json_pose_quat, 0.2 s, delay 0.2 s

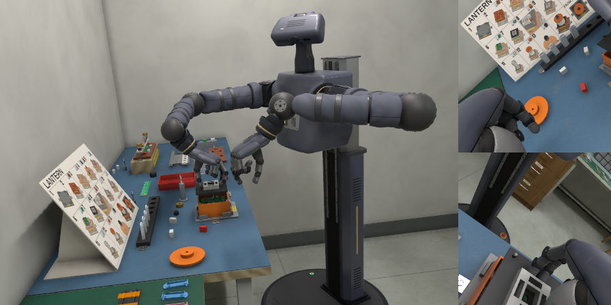R 460 30 109, 0 0 -100, -94 35 0, 47, tips 14 15 124, 24 76 125, 7 77 125, -10 43 56, -22 42 51. L 450 292 191, 0 -1 -100, -91 42 -1, 15, tips 15 -26 125, 15 -68 125, 6 -43 74, -10 -40 66, -21 -39 60. Base. Camera 904 1241 555, -38 -89 -26, -91 41 -9
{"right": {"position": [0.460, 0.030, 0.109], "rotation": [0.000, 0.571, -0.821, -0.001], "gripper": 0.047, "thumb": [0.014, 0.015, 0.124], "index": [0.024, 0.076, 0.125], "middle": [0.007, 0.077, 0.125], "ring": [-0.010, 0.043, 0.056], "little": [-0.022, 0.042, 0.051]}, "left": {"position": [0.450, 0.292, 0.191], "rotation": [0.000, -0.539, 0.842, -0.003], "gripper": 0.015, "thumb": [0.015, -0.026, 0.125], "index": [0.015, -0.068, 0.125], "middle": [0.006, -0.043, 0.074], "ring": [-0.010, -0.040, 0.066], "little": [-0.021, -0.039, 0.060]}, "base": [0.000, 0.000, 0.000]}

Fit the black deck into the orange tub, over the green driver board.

{"right": {"position": [0.460, 0.031, 0.101], "rotation": [-0.003, 0.575, -0.818, 0.001], "gripper": 0.032, "thumb": [0.016, 0.037, 0.120], "index": [0.022, 0.065, 0.123], "middle": [0.006, 0.066, 0.123], "ring": [-0.010, 0.044, 0.055], "little": [-0.021, 0.041, 0.052]}, "left": {"position": [0.450, 0.291, 0.191], "gripper": 0.014, "thumb": [0.015, -0.026, 0.124], "index": [0.015, -0.067, 0.125], "ring": [-0.010, -0.041, 0.065]}}
